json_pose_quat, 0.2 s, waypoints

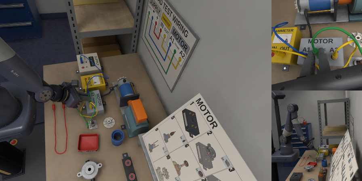R 421 -26 96, 68 19 -71, 28 -96 1, 11. Base. Camera 430 -483 765, 28 53 -80, 94 -31 12
{"arm": {"position": [0.421, -0.026, 0.096], "rotation": [0.048, -0.915, -0.135, -0.377], "gripper": 0.011}, "base": [0.000, 0.000, 0.000]}

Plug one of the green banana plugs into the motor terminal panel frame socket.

{"arm": {"position": [0.421, -0.026, 0.086], "rotation": [0.042, -0.915, -0.132, -0.378], "gripper": 0.000}, "base": [0.001, 0.000, 0.001]}
